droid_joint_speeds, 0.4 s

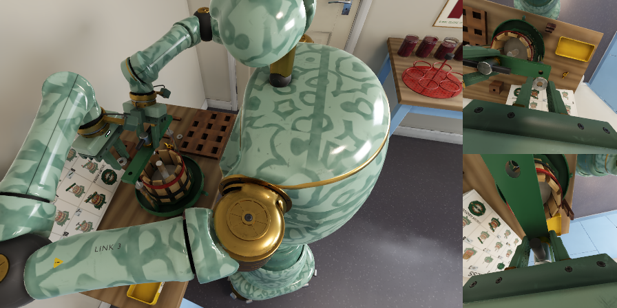R joints 96 28 -89 109 119 -79 11, 414 4 1094, -1 42 -91, -100 -2 0, 36. L joints 100 32 -78 109 145 -128 124, 414 116 1156, 0 0 -100, -1 100 0, 27. Torso joints 388. Base. Camera 15 359 1628, 22 -56 -80, -96 -29 -6

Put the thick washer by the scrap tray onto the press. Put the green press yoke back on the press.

[-0.05, 0.01, -0.02, 0.01, -0.07, 0.03, -0.01, 0.78, 0.00, 0.00, 0.00, 0.00, 0.00, 0.00, 0.00, 0.85, 0.000, 0.000, 0.000, 0.000]
